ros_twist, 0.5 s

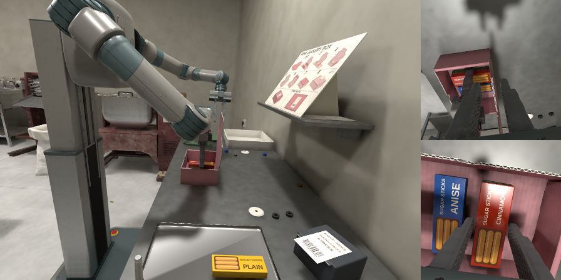R 455 84 46, 0 0 -100, 6 100 0, 56. L 544 239 248, -4 -42 -91, 100 -6 -2, 30. Base. Camera 418 -889 461, 7 96 -28, 100 -6 6

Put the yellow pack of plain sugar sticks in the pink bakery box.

right_twist: {linear: {x: -0.002, y: -0.024, z: 0.117}, angular: {x: 0.00, y: 0.00, z: 0.00}}
right_gripper: {position: 0.056}
left_twist: {linear: {x: 0.000, y: 0.000, z: 0.000}, angular: {x: 0.00, y: 0.00, z: 0.00}}
left_gripper: {position: 0.030}
cmd_vel: {linear: {x: 0.000, y: 0.000}, angular: {z: 0.000}}
